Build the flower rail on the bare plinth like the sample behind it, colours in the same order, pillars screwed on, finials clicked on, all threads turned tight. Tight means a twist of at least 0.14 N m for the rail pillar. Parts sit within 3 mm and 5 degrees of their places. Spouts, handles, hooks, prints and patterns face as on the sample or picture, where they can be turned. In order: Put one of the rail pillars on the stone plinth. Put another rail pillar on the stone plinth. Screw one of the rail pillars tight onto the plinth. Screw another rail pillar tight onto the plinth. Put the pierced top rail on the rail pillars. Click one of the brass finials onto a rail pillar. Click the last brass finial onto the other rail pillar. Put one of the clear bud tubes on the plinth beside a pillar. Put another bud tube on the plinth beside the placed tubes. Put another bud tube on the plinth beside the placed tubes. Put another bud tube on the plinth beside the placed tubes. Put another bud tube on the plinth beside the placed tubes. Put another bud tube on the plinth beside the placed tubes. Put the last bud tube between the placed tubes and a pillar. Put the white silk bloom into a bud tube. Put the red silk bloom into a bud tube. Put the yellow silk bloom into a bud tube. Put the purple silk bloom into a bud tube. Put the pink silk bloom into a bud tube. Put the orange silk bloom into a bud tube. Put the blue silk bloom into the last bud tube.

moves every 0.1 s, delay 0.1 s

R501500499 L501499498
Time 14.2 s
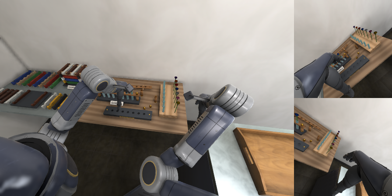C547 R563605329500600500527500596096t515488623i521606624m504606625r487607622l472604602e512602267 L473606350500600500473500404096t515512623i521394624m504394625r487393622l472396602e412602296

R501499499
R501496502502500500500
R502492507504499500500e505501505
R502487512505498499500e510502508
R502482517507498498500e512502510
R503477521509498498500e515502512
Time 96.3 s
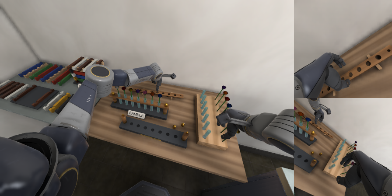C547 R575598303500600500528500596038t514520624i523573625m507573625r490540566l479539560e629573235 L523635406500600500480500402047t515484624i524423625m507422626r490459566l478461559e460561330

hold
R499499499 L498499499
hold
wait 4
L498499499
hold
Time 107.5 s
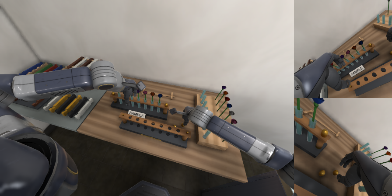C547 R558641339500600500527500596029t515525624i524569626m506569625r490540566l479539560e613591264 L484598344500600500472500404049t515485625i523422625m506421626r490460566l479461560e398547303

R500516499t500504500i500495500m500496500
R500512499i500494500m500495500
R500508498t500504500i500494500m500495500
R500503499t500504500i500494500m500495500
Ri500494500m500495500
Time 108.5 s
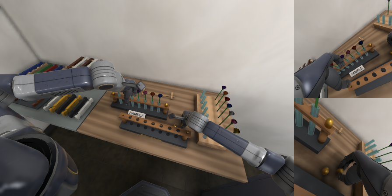C547 R558650339500600500527500596015t515528624i524558625m506557626r490540566l479539560e611595262 L484598344500600500472500404049t515485625i523422625m506421626r490460566l479461560e398547303

R500489498t500510498r500500497l501500497e503493503
R499477496t501510498m500497499e505488505
R497466491i499495498r500500497l501501497e506485505
R493458483i498494498r500500497
R493455474t502509498m499496498l500500498
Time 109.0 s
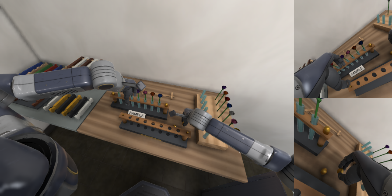C547 R557638337500600500527500596012t514531624i524557626m507558625r490540562l479540556e614589264 L484598344500600500472500404049t515485625i523422625m506421626r490460566l479461560e398547302

R494457468t502510497i498493498m499495498r500500497l500500498
R496465465t502511497l500500498e508488497
R496474464r500501497l500501498e507490496
R496485470499501500500i499492497l500501498e504496497
R495493478r500501498l500501498e500500500
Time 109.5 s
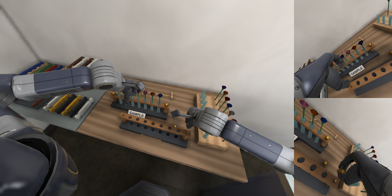C547 R554620320500600500527500596011t515531624i524557626m506558625r490541558l478540553e617584262 L484598344500600500472500404049t515485625i523422625m506421626r490460566l479461560e398547303

R497498488
R499500495500500500500 L500499499
Rr499501499l500501499
hold
hold
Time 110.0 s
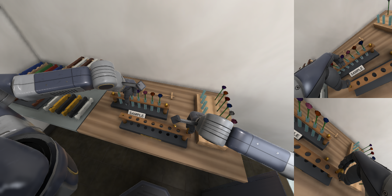C547 R553619315500600500528500596011t515531624i525556626m506557625r490542556l478542551e617585262 L484598344500600500472500404049t515485625i523422625m506421626r490460566l479461560e398547303

R500503500
R500507501
R500508500
R500508499
R500507500
R500506499
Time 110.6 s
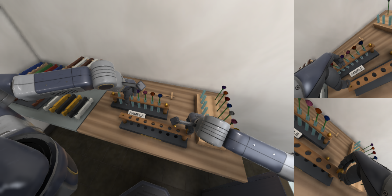C547 R553623316500600500528500596011t515531624i525556626m506557625r490542556l478542551e617587261 L484598344500600500472500404049t515485625i523422625m506421626r490460566l479461560e398547303

R500505499
R500504499
R500504499
R500503499
R500502499
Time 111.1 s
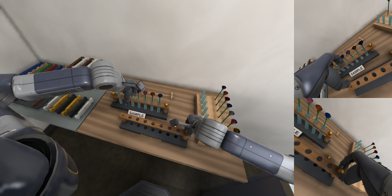C547 R553625316500600500528500596011t515531624i524556625m506557625r490542556l478542551e617588260 L484598344500600500472500404049t515485625i523422625m506421626r490460566l479461560e398547303

hold
hold
Rt503511497m500497499r500501500
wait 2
Rt504521493i497489496m500493497r500500501l501499501
Rt505533485i496483492m499487493
